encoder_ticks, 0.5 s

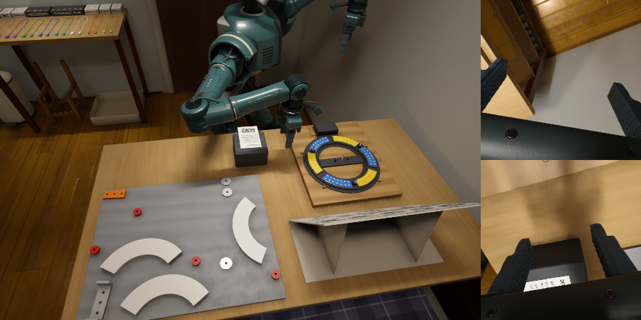R joints 81 84 -70 128 -84 100 10, 329 -343 120, 0 0 -100, 56 -83 0, 63. L joints 125 40 -97 106 -60 98 -113, 389 150 266, 0 0 -100, 0 100 0, 110. Torso joints 264. Base. Camera 481 -1032 792, -28 59 -76, 90 44 1
2970,2999,1252,3500,1091,3182,2165,63,3473,2507,949,3256,1369,3165,757,110,264,0,0,2048

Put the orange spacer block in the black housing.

2991,3329,1206,3501,1109,3141,1852,63,3474,2507,949,3255,1370,3167,757,110,263,0,0,2048
